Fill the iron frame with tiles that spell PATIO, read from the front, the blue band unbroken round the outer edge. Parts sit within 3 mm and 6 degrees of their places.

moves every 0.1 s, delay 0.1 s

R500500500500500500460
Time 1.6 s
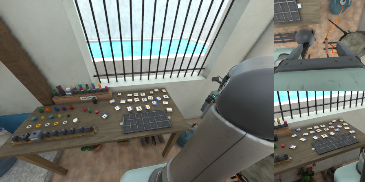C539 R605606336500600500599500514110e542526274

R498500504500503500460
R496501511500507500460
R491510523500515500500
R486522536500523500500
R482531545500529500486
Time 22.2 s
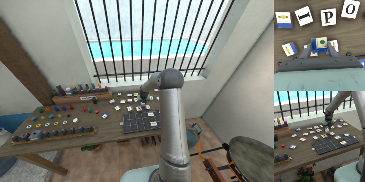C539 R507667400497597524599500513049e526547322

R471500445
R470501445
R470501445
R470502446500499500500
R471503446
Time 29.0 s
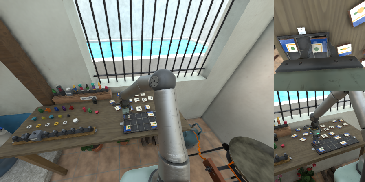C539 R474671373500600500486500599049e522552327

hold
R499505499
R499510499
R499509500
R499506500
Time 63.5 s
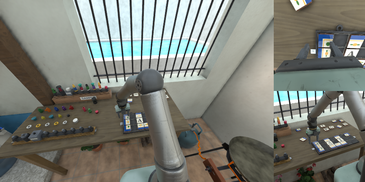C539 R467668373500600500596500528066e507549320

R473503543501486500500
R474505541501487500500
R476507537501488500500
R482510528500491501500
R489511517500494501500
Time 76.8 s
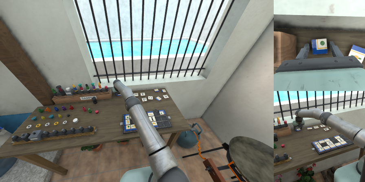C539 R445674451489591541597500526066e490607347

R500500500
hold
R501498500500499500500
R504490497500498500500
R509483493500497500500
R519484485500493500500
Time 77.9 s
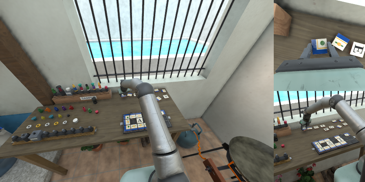C539 R464667435479590537587500550049e516570341

R550498458499481500500
R550499458499482500500
R551499457499482500500
R551500458499481500500
R551500458499481500500
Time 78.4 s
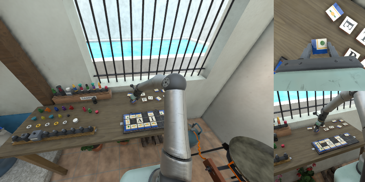C539 R492666412468590528565499576049e548558331

R551500458499481500500
R551500458499481501500
R552501458499481501500
R552502458499481500500
R552502458499481500500
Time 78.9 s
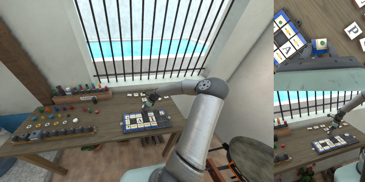C539 R519666389460591515534499594049e577557314

R552502459499481500500e545509465
R552503458499481500500e541511464
R551504459499482501500e533509464
R548504461499483501500e527508466
R541504467499486500500e521507472
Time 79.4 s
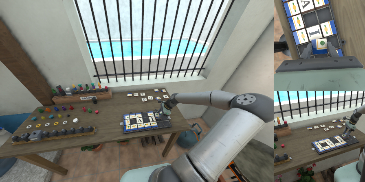C539 R547667366458591500500500600049e596562295

R529506477500490500500
R516506488500494500500
R507503495
hold
hold
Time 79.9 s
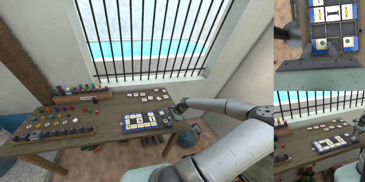C539 R558670357458591494486500599049e601564289

hold
R500505501
R500510501
R500509501
R500506500
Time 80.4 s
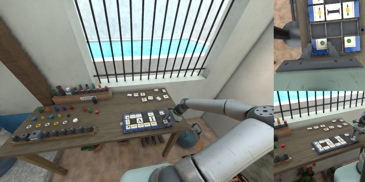C539 R558672357458590494486500599049e601565290

R500503500
R500502501500500500517
hold
R500500501
hold
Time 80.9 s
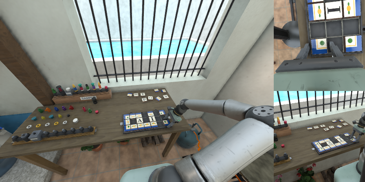C539 R558674357458591494486500599066e602566291

hold
hold
R500493505500502499500
R500487513500505498500
R499486531500512495500
R498489547500518492500
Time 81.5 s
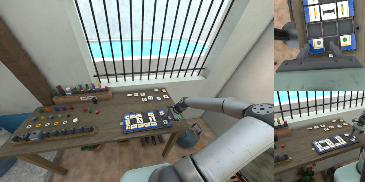C539 R558669364461592498496500600066e598563294

R498492559499523490500
R499496564499526489500
R498499567498527489500
R498500566497527489500
R498503566495527490500
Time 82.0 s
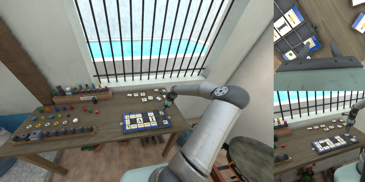C539 R557667399481598508542501591066e578562318

R499505565494527490500e463530551
R499508562494526490500
R499510555494524492500
R498513540495518494500
R499514525497511496500
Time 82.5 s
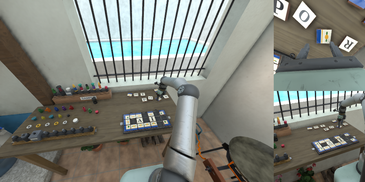C539 R556671429498600501577501564066e559582343

R501509512499505498500
hold
R501501500
hold
hold
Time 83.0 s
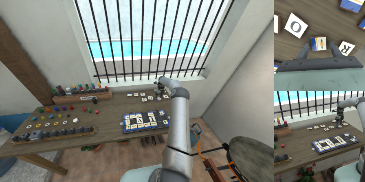C539 R556673432500600500580500560066e557587346

hold
R499503499
R499507499
R499506500
R500503500500500500472
hold
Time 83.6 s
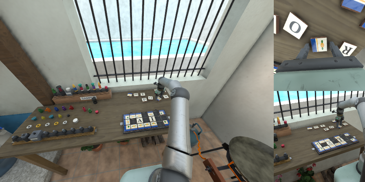C539 R556675432500600500580500560063e557588346

hold
hold
R499499499
R497491496500504500500
R493482491500510500500
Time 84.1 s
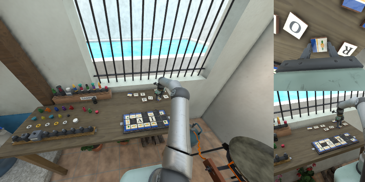C539 R556674431500600500581500558049e557586345

R486482483500520500500
R479488474499529500500
R474492466499537500500
R472494462500542500500
R470496461500544500500e481463479
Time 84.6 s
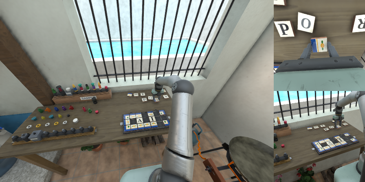C539 R546668418500600500599500512049e553571339

R469497461499544500500
R470498461499544500500
R470499461500544500500
R470501461500544500500
R470502461500544500500
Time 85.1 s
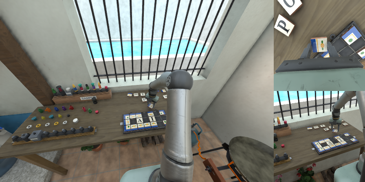C539 R527667395500600500570500428049e536551326

R471503463500542500500
R474503466499538500500
R481506475499529500500
R488507484500518500500
R495505493500508500500
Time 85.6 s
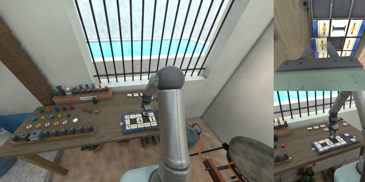C539 R515670379500600500516500401049e523545319

hold
R500500500
R500500500500500500500
hold
R500505500
R499509500
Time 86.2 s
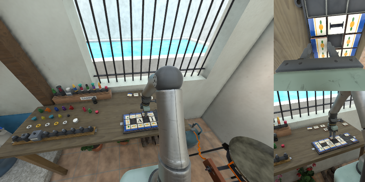C539 R515671379500600500514500401049e523545319

R499509500
R500506500
R500503500
R500501500500500500517
hold
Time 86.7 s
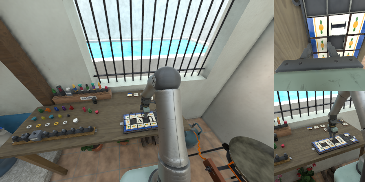C539 R514674379500600500514500401049e523546321

hold
hold
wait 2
R500493506
R501487514
R502487527e506506507
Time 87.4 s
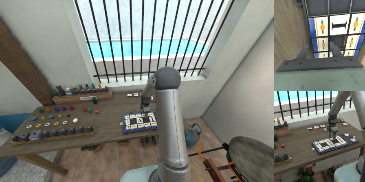C539 R515671382500600500514500401066e523546321

R503490539
R503493548
R502496551500499500500
R503500553
R504503553
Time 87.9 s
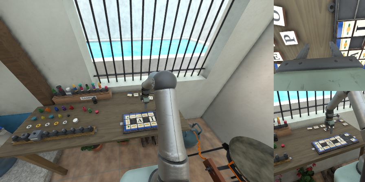C539 R516668407500600499515499401066e524558333

R503506551501499500500
R503508546
R502510534
R501511522
R500507510
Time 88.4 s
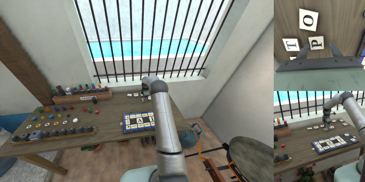C539 R518673428500600500516500401066e524577346

hold
R500500500
hold
hold
hold
R499502500
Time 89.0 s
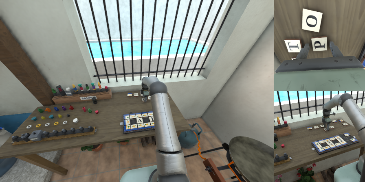C539 R518673429500600500516500401066e524578346

R499505499
hold
R500502500
R500501500
R500501500500500500472
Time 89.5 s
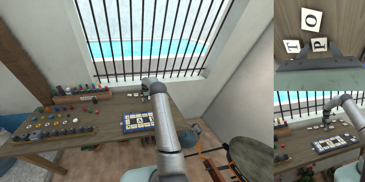C539 R517675429500600500516500401066e524578346

hold
hold
hold
R500498499
R498490494
R495482487
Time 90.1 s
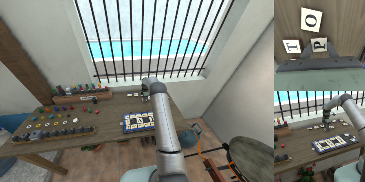C539 R517675428500600500516500401049e524578346

R488482472
R482488457
R478491447499501500500e494459470
R477494444
R476496442
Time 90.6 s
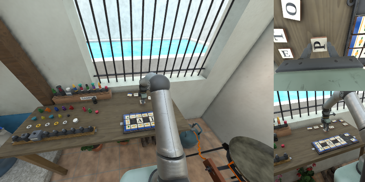C539 R509667408500600501515500401049e521556331

R475498441
R476499442
R477501443
R477503444500501500500
R479504449
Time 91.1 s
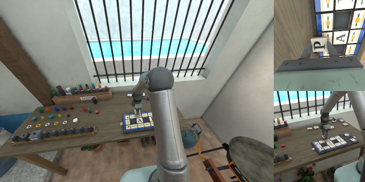C539 R495667376500600500515500401049e514542314

R485506463
R490508477
R495506490
hold
hold
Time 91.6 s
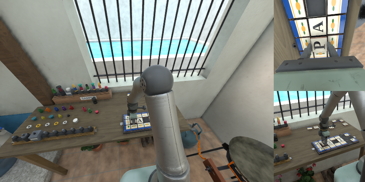C539 R489670361500600501514501401049e511540310

hold
R500504500
R500508500
R500507500
R500504500
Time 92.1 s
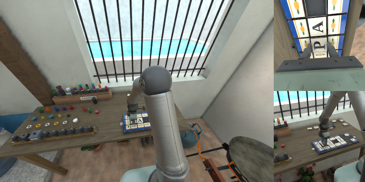C539 R489672361500600500514500401049e510541311

R500502500
R500501500500500500517
hold
hold
hold
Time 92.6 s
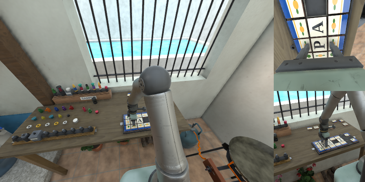C539 R489673361500600500514500401066e510542312

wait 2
R499496505500501501500
R498492513499502503500
R496489530499503508500
R495490545499504512500e525512523
R493492556499505514500e527519532
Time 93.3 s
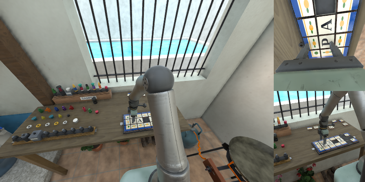C539 R487669374489599499509500400066e517544317

R492494562499506516500e526526535
R491496564499507517500e525531536
R492498564500507517500e523536536
R491499565500507517500e521540535
R491501565501506516500e518546535
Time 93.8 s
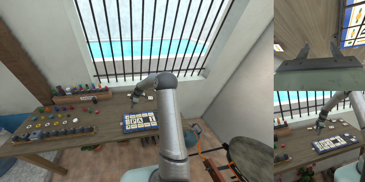C539 R483666408460592501497500400066e529562336

R492503565502506516500
R492504564502507517500
R492505561502507516500
R492506556502506514500
R493509542502504511500
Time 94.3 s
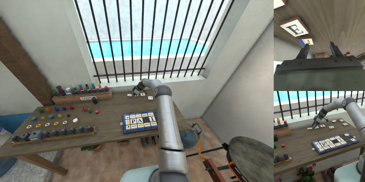C539 R480668442436576509486500401066e533594352

R495512527501503507500
R497508514501502503500
R498504505501501501500
hold
hold
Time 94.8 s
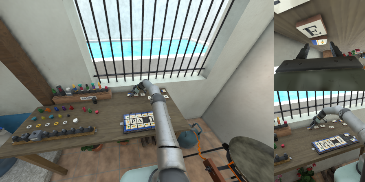C539 R479672449432572512483500401066e531608355

R499504499
R499508499
R499507500
R499503500500500500472
hold
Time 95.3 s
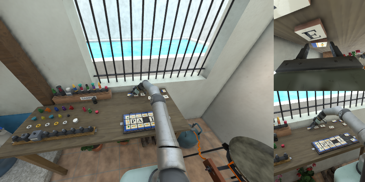C539 R478674449432572512483500401051e531609355

hold
hold
R501499499
R504491496
R510482491500499500500
R523481478500497500500
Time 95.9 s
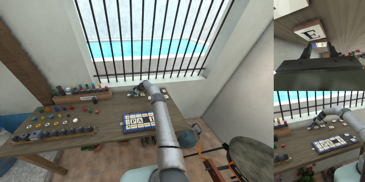C539 R479673448432572512483500401049e532606355

R536488465500495500500
R544492456500494500500
R546494453499493500500
R548496452499493500500
R549497451500493500500e540474476
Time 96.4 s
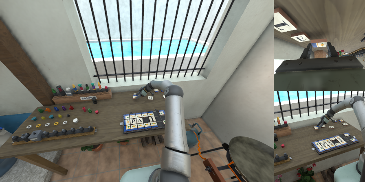C539 R500666427431572506492500400049e554579343

R549499451500492500500
R549500451499492500500
R548501452499493500500
R548502452499493500500
R547503454500493501500
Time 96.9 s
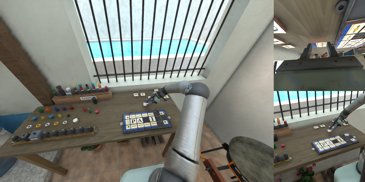C539 R526666400431572497505501400049e571568329

R543505458500494501500
R532507469499496500500
R519507481499497500500
R509505491
hold
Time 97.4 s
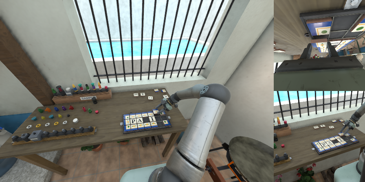C539 R543669383431572491513500401049e579566322

hold
hold
R500505500
R499510501
R499510501
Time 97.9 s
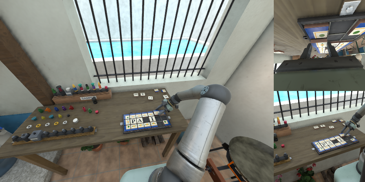C539 R543671383431572491514500401049e579567323

R500506500
R500503500
R500502501500500500517
R500500501
hold
